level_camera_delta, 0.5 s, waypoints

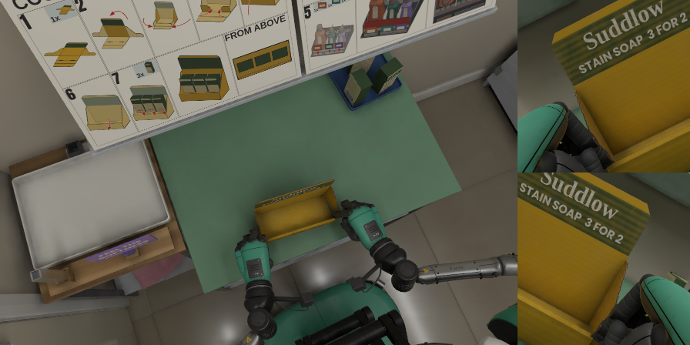R 199 1094 187, -38 84 38, -29 -50 82, 0, tips 21 44 81, 17 48 124, 6 43 74, -10 40 66, -23 39 59. L 10 1095 128, 9 84 53, 28 49 -83, 0, tips 21 -44 80, 17 -47 124, 6 -44 74, -10 -40 66, -23 -39 60. Base. Camera 1134, 0 97 26, 100 0 0

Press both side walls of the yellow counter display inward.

R500502502501502499500t500500500i498503501m500500500r500500501l500500500 L499503500499498501500t500500500i498494502m500500500r500500500l500501500 B500500500
